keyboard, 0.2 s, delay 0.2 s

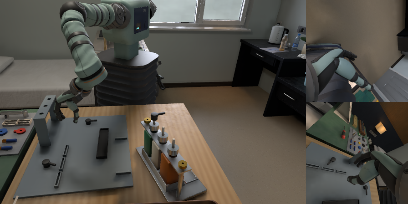R -264 408 619, 0 100 0, -95 0 31, 39, tips 12 14 104, 20 65 105, 6 65 105. L 106 657 1520, 53 10 -84, -17 -96 -22, 81, tips 13 10 103, 18 -89 104, 3 -90 105. Base. Camera 1469, 2 47 88, 100 -4 0

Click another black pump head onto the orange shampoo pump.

R> a11 f15 s6 q8 x1
